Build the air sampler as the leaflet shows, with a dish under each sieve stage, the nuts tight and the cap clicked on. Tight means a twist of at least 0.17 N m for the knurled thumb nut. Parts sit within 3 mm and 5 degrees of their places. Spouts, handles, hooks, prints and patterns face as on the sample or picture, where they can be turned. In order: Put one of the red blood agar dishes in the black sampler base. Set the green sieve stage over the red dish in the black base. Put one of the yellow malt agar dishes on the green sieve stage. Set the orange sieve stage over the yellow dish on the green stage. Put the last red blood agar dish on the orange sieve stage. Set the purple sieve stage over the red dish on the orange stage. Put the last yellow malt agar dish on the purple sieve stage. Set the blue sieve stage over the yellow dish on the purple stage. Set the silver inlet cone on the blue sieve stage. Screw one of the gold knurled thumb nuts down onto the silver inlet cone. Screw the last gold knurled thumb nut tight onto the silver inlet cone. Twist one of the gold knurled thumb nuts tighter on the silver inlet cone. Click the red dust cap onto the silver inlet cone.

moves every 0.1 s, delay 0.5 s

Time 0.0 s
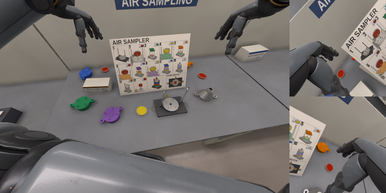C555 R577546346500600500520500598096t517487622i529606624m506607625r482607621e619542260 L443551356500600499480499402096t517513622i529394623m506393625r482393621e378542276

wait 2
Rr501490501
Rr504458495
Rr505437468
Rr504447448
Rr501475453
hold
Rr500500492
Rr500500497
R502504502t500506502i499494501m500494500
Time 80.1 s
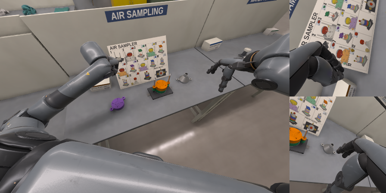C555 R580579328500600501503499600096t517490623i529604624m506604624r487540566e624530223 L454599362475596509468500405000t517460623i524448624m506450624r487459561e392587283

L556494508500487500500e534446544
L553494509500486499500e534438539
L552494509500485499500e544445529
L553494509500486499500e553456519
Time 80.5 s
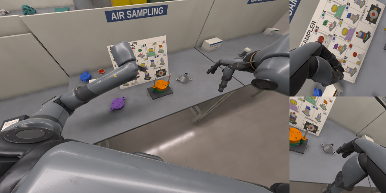C555 R580579328500600501503499600096t517490623i529604624m506604624r487540566e624530223 L477597359474597503490500401000t517460623i524448624m506450624r487459561e412589301

L553502508500487499500e556465510
L550514507500488499500e553473502
L536527506500491498500e540480499
L518539504500495498500e520497497
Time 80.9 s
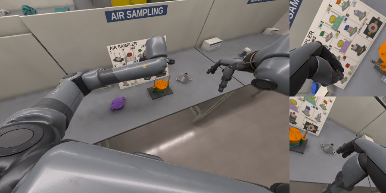C555 R580579328500600501503499600096t517490623i529604624m506604624r487540566e624530223 L502595362473596497511500401000t517460623i524448624m506450624r487459561e431571319

L505542502e507512497
L500537501500500499500e502516497
L499528500e500512498
L500520499
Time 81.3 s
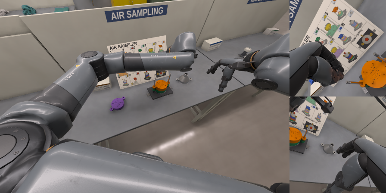C555 R580579328500600501503499600096t517490623i529604624m506604624r487540566e624530223 L524596365474596491531500405000t517460623i524448624m506450624r487459561e455555323

L501511500
L500504500
hold
hold
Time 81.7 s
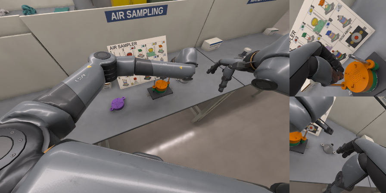C555 R580579328500600501503499600096t517490623i529604624m506604624r487540566e624530223 L529612366475596490536500407000t517460623i524448624m506450624r487459561e462557322

L500492500
L500482500t500503500i500496501m500494501r500500501
L499471499t500520502i501484502m500477503r500501503
L496464499500501500500t500536501i503466501m500466502r500501505e492477504
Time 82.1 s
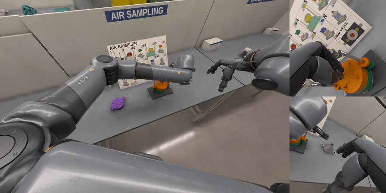C555 R580579328500600501503499600096t517490623i529604624m506604624r487540566e624530223 L529618366476596490536500407000t517460623i524448624m506450624r487459561e462559322

L485461497500504500500t500535500i503465500m500467500r500501505e479474506
L471464495500507500500m500477498e463479506
L458477494500510500500i501488498m500488498
L449492493500513500500
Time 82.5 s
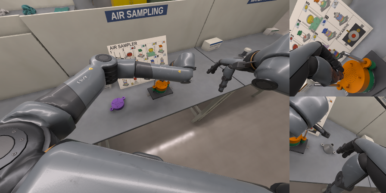C555 R580579328500600501503499600096t517490623i529604624m506604624r487540566e624530223 L529614366476597490536500407000t517460623i524448625m506449624r487459561e462558322

L445501492499514501500t500502500
L445504492499514501500e436495486
L447504492499514500500e437493478
L447503492500513500500e438492472
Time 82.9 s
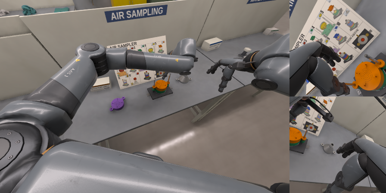C555 R580579328500600501503499600096t517490623i529604624m506604624r487540566e624530223 L523599365475597492530500405067t517496624i527412626m506412625r487460567e452549324

L446503492500513500500e441490464
L445503492500514501500e446485458
L445504495499514501500
L446503501499514500500
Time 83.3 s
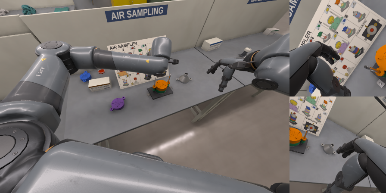C555 R581579328500600501503499600096t517490623i529604624m506604624r487540566e624530223 L500597362474597498510500400076t516500624i528407625m506407624r487460567e425547321

L447504509500514500500
L448503517500514500500
L450503523500513500500
L452503526500513500500
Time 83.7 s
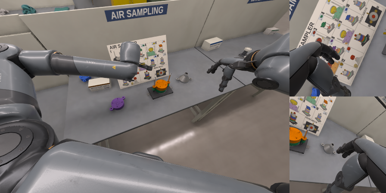C555 R580578328500600500503500600096t517490623i529604624m506604624r487540566e624530223 L477598359474597503489500401076t516500624i528407624m506407624r487460567e399542306

L453503527500514500500
L453503528500514500500
L453503528500514500500
L454503527501514500500
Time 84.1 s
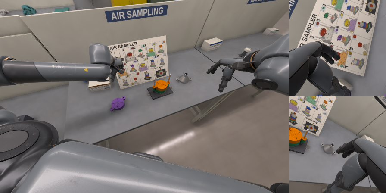C555 R580579328500600501503499600096t517490623i529604624m506604624r487540566e624530223 L454601363475597508467500406076t516500624i528407624m506407624r487460567e383534286

L457502526501513500500
L460502524500512500500
L467502520500510500500
L473502515500508501500
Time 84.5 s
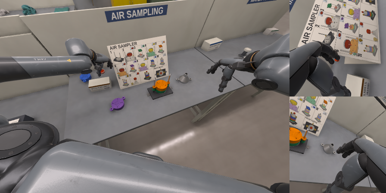C555 R580579328500600501503499600096t517490623i529604624m506604624r487540566e624530223 L433602375478597513449499414076t516500624i528407624m506407624r487460567e380530277

L480501511500507501500
L487501507500505500500e503502507
L494501503e502499504
L498499501
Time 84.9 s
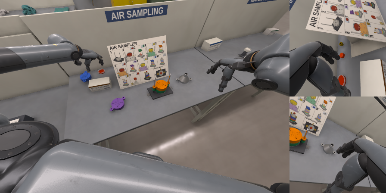C555 R580579328500600501503499600096t517490623i529604624m506604624r487540566e624530223 L414603386481597517433500426076t516500624i528407624m506407624r487460567e381531279

L500500500
hold
B501500500
B510500500
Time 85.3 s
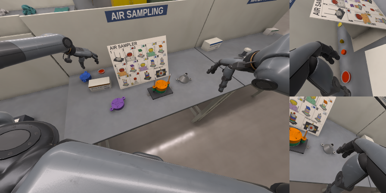C555 R580579328500600501503499600096t517490623i529604624m506604624r487540566e624530223 L405604392483597519426500433076t516500624i528407624m506407624r487460567e383533283

B524500500
B537500499
B541500499
B535500499
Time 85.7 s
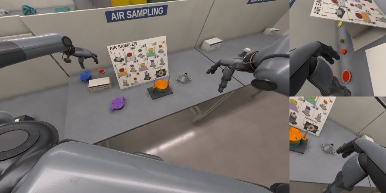C555 R580579328500600501503499600096t517490623i529604624m506604624r487540566e624530223 L404604392483597519426500433076t516500624i528407624m506407624r487460567e383533284

B520500499
hold
L498493488502500500500
hold
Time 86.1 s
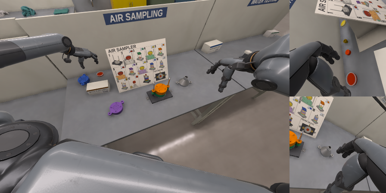C554 R581579329500600501503499600096t517490623i529604624m506604624r487540566e624530222 L404604393483597519426500433076t516500624i528407624m506407624r487460567e382533282

L498497496
hold
hold
hold
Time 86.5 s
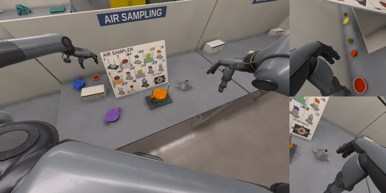C555 R580580327500600500503500600096t517490623i529604624m506604624r487540566e623530219 L404605390483597518426499433076t516500624i528407624m506407624r487460567e382533280

hold
hold
L499500498
L499509505
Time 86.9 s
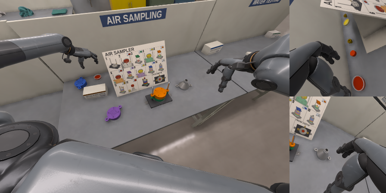C555 R580579328500600501503499600096t517490623i529604624m506604624r487540566e624530223 L404604392483597519426500433076t516500624i528407624m506407624r487460567e383533283

L497517510499501500500
L494526512500502500500
L491532514501503500500
L490538515500503500500
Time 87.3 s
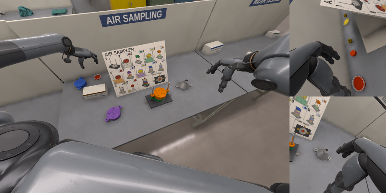C554 R581579329500600501503499600096t517490623i529604624m506604624r487540566e624530224 L404604393483596520426500433076t516500624i528407624m506407624r487460567e383533285

L490540517500503500500
L492537516
L493531513500501501500
L495522507501501501500
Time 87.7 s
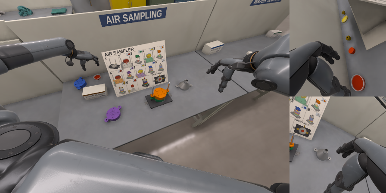C555 R580579328500600501503499600096t517490623i529604624m506604624r487540566e624530223 L402613396483597519424500435076t516500624i528407624m506407624r487460567e384537287

L498515503
L499506501
L500502500500500500500
hold
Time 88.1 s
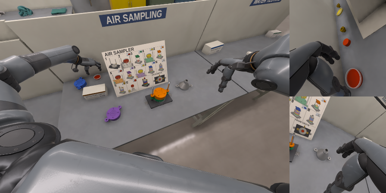C555 R580579328500600501503499600096t517490623i529604624m506604624r487540566e624530223 L398629402484597520422500438076t516500624i528407624m506407624r487460567e390549297

hold
L500505500
L500510500
L500515501e506508505
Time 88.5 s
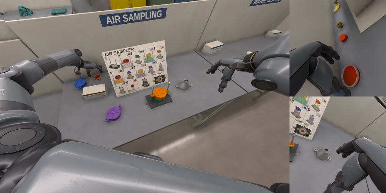C555 R580579328500600501503499600096t517490623i529604624m506604624r487540566e624530223 L397635404484597521421500438076t516500624i528407624m506407624r487460567e393555300

L500517501e507508506
L500515501
L501512500
L500506499
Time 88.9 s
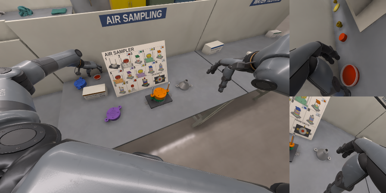C555 R580579328500600501503499600096t517490623i529604624m506604624r487540566e624530223 L397637404484597520421500438076t516500624i528407624m506407624r487460567e393555300

hold
hold
Lt500496500i499506500m500505500
hold
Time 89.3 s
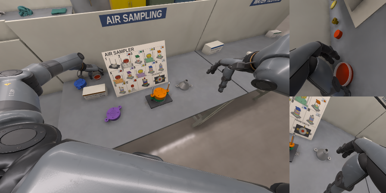C555 R580579328500600501503499600096t517490623i529604624m506604624r487540566e624530223 L397643404484597520421500438076t516500624i528407624m506407624r487460567e396559302

Li499506500m500505500
Lt500496500i499506500m500505500
Lt500496500i499506500m500505500
Li499506500m500505500
Lt500496500i499505500m500505500
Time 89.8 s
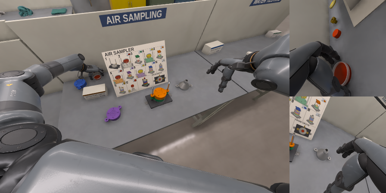C555 R580579328500600501503499600096t517490623i529604624m506604624r487540566e624530223 L397644404484597521421500438075t516499624i528408624m506408624r487460567e396560303

Lt500496500i500505500m500505500
Lt500496500i500505500m500505500
Lt500501500i500501500m500505500
Lt500501500m500500501
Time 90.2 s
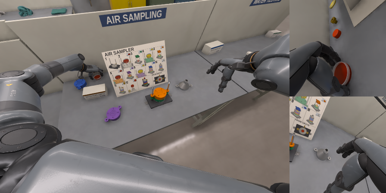C555 R580579328500600501503499600096t517490623i529604624m506604624r487540566e624530223 L397644404484597521421500438063t517494624i527416624m506415624r487460567e396560303

Lt501495500i500502500m500501500r500500499
Lt501490500i500504500m500502499r500500497
Lt501488500i500505500m500504499
L500496500r500500497
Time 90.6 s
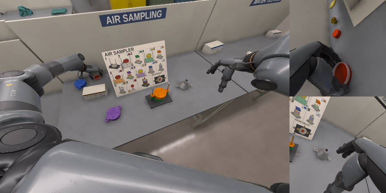C555 R580579328500600501503499600096t517490623i529604624m506604624r487540566e624530223 L397644404484597521421500438054t517491624i527421625m506421624r487460567e396560303

L500488500t500489499i499507499m500506499r500500497
L500477500r500500497
L500466500r500500497
L500457499r500500497
L500450499e490472492
